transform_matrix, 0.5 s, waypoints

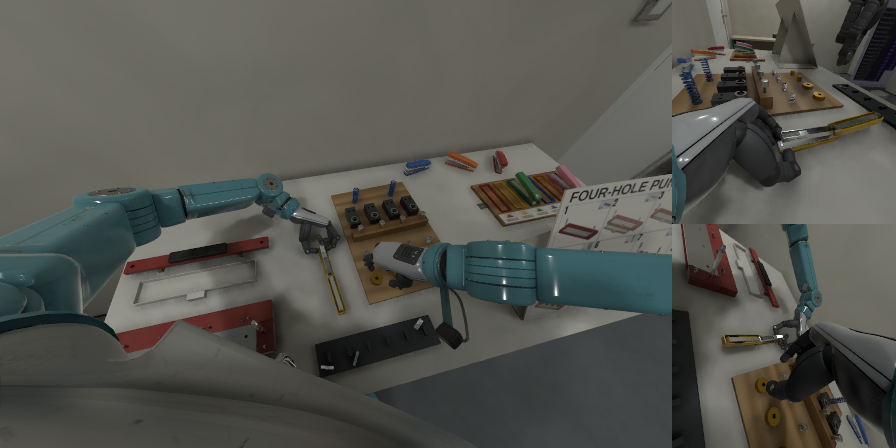R 363 -5 104, 10 6 -99, 33 94 9, 21, tips 15 23 124, 15 74 125, 6 43 73. L 426 154 -2, -57 -42 -71, -59 81 0, 9, tips 17 -28 106, 18 -61 108, 7 -44 73. Base. Camera 153 24 535, 56 20 -80, 33 -94 0
right matrix: -0.940 0.327 0.101 0.363 0.334 0.940 0.064 -0.005 -0.074 0.094 -0.993 0.104; gripper: 0.021; thumb: 0.015 0.023 0.124; index: 0.015 0.074 0.125; middle: 0.006 0.043 0.073
left matrix: -0.571 -0.590 -0.571 0.426 -0.416 0.808 -0.418 0.154 0.708 -0.002 -0.706 -0.002; gripper: 0.009; thumb: 0.017 -0.028 0.106; index: 0.018 -0.061 0.108; middle: 0.007 -0.044 0.073
base: 0.000 0.000 0.000

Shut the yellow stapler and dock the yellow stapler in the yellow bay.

right matrix: -0.992 -0.043 0.119 0.351 -0.034 0.996 0.079 -0.009 -0.122 0.074 -0.990 0.101; thumb: 0.015 0.022 0.125; index: 0.016 0.073 0.126; middle: 0.006 0.043 0.074
left matrix: -0.571 -0.590 -0.571 0.426 -0.416 0.808 -0.418 0.155 0.708 -0.001 -0.706 -0.003; gripper: 0.000; thumb: 0.018 -0.032 0.105; index: 0.019 -0.057 0.105; middle: 0.007 -0.044 0.068
